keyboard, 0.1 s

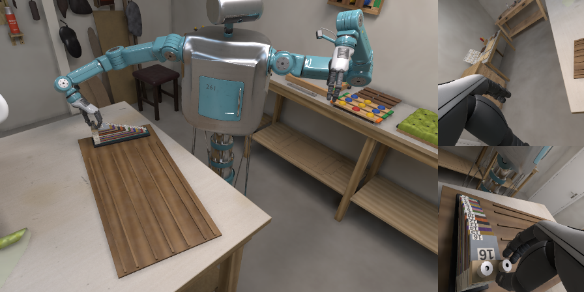R -557 808 1233, 0 100 0, 96 0 -27, 25, tips 15 27 124, 24 67 126, 6 67 125. L 396 427 930, 0 100 0, 23 0 97, 96, tips 15 12 123, 21 -106 124, 4 -106 125. Base. Camera 937, 3 59 81, 100 -5 0

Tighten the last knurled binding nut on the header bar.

R> x1 thumb 0 1 0 index 0 -1 0
